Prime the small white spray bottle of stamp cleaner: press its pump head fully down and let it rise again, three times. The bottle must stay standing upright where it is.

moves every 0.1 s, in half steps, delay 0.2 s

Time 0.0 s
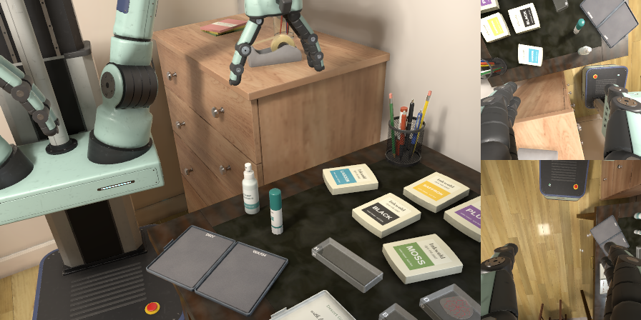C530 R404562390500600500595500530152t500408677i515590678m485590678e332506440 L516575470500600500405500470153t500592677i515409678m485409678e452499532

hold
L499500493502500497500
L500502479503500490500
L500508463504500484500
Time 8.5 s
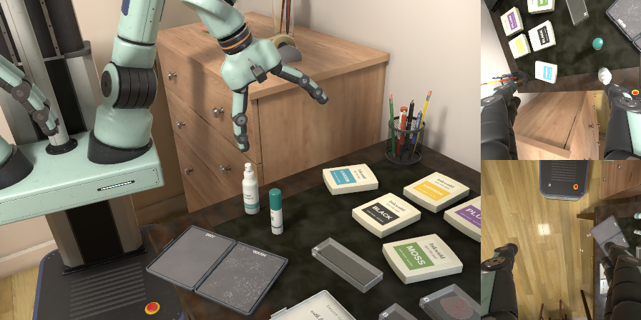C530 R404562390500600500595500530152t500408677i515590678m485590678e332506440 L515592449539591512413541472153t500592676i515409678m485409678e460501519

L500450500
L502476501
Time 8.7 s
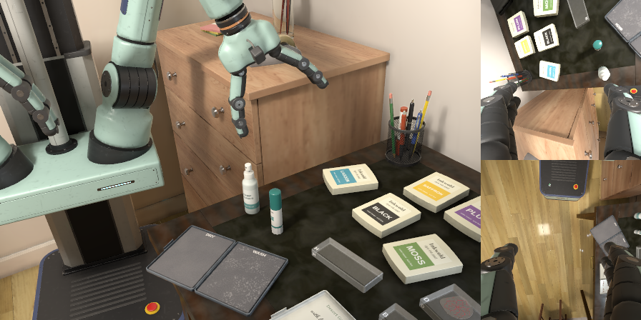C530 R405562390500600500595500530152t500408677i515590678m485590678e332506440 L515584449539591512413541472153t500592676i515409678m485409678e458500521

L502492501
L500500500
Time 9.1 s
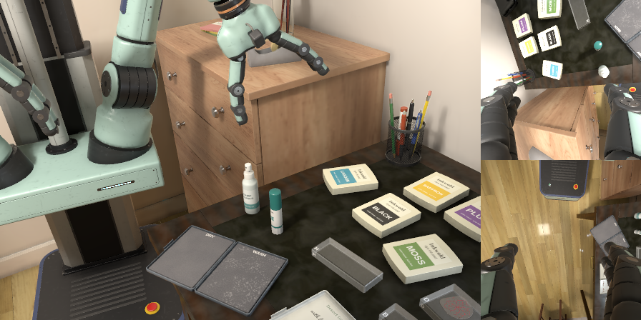C530 R405562390500600500595500530152t500408677i515590678m485590678e332506440 L515579449539591512413541472153t500592676i515409678m485409678e457500522

hold
hold
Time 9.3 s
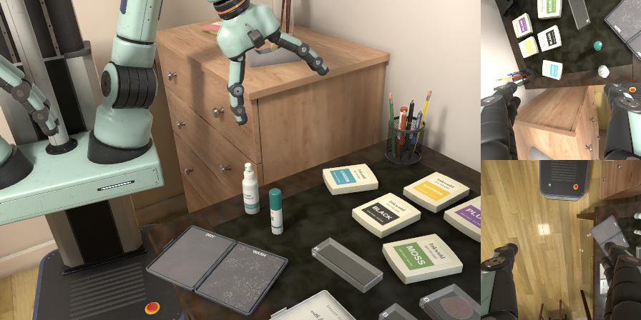C530 R404562390500600500595500530152t500408677i515590678m485590678e332506440 L515579449539591512413541472153t500592676i515409678m485409678e457500522

hold
hold
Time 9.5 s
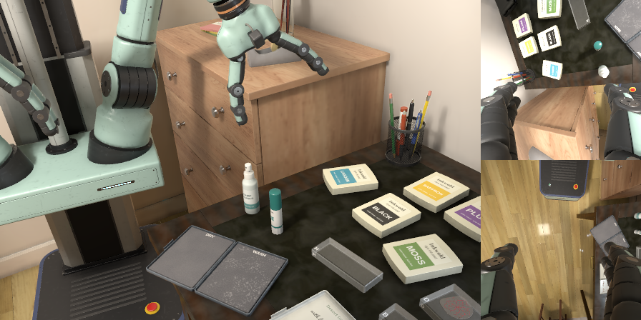C530 R404562390500600500595500530152t500408677i515590678m485590678e332506440 L515579449539591512413541472153t500592676i515409678m485409678e457500522

hold
hold
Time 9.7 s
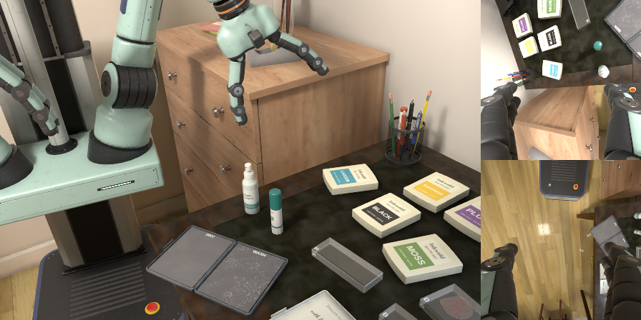C530 R404562390500600500595500530152t500408677i515590678m485590678e332506440 L515579449539591512413541472153t500592676i515409678m485409678e457500522

hold
hold
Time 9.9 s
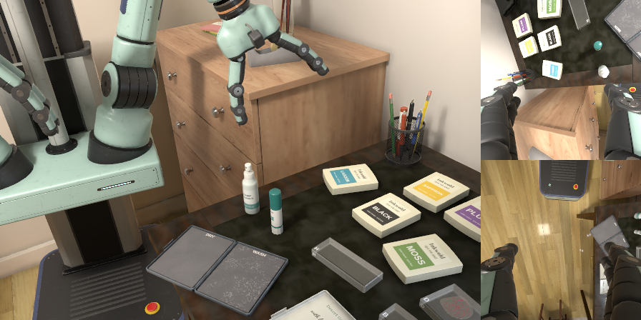C530 R404562390500600500595500530152t500408677i515590678m485590678e332506440 L515579449539591512413541472153t500592676i515409678m485409678e457500522

done
